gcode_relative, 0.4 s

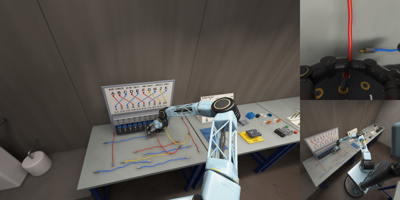R 778 20 62, 7 26 -96, -10 96 25, 0, tips 0 -11 157, 30 95 176, 0 7 159, -30 94 177. Base. Head -9 36. Camera 27 190 1004, 80 -12 -58, -15 -99 0

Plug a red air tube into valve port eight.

G91 G1 X4.1 Y-6.5 Z2.1
